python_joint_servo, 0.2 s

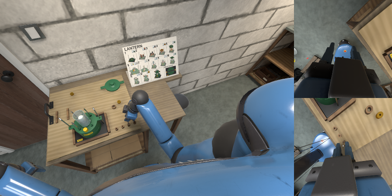R joints -17 2 119 17 -106 -42, 440 -37 129, 15 35 -93, 92 -40 0, 15. L joints 45 -2 117 0 -111 -8, 327 462 82, 6 6 -100, 60 -80 -1, 54. Torso joints 721. Base. Camera 96 -26 815, 52 -20 -83, -36 -93 0
right.servo_j([-0.301, 0.039, 2.072, 0.301, -1.843, -0.734])
right.gripper.move(0.015)
left.servo_j([0.783, -0.028, 2.043, -0.003, -1.929, -0.136])
left.gripper.move(0.054)
torso.move(0.721)
base.move(0.000, 0.000, 0.000)

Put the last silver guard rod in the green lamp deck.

right.servo_j([-0.301, 0.023, 2.042, 0.297, -1.797, -0.748])
right.gripper.move(0.026)
